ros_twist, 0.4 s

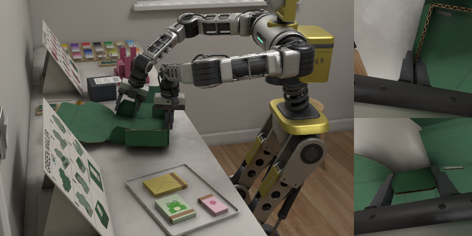R 591 -145 37, 35 -4 -94, -93 8 -35, 64. L 431 16 44, 1 0 -100, 100 -10 1, 3. Base. Camera 553 1552 792, -9 -90 -42, -100 9 1

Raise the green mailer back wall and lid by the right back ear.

right_twist: {linear: {x: -0.088, y: 0.008, z: 0.047}, angular: {x: 0.05, y: 0.37, z: -0.01}}
right_gripper: {position: 0.085}
left_twist: {linear: {x: 0.000, y: 0.000, z: 0.000}, angular: {x: 0.00, y: 0.00, z: 0.00}}
left_gripper: {position: 0.000}
cmd_vel: {linear: {x: 0.000, y: 0.000}, angular: {z: 0.000}}
